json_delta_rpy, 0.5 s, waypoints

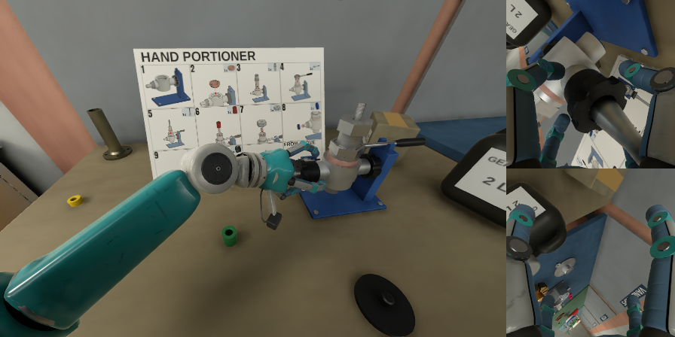R 432 -428 1231, 72 -27 -64, 48 -48 74, 126, tips 0 -73 123, 72 0 123, 0 72 123, -72 0 123. L 453 -97 1011, 46 -81 -37, -24 29 -93, 74, tips 0 45 123, 42 0 123, 0 -42 123, -44 0 123. Base. Head 2 37. Camera 162 3 1238, 80 3 -60, 4 -100 0

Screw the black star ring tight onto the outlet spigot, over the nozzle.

{"right": {"position": {"x": 0.3, "y": 0.1, "z": 0.0}, "middle": {"middle_x": 0.0, "middle_y": -0.1, "middle_z": 0.0}}, "left": {"position": {"x": 6.4, "y": 1.3, "z": -0.6}, "rotation": {"roll": -19.5, "pitch": 59.6, "yaw": -11.2}, "thumb": {"thumb_x": 0.0, "thumb_y": -1.5, "thumb_z": 0.0}, "index": {"index_x": 1.4, "index_y": 0.0, "index_z": -0.1}, "middle": {"middle_x": 0.0, "middle_y": -0.8, "middle_z": 0.1}, "ring": {"ring_x": 0.7, "ring_y": 0.0, "ring_z": 0.0}}}
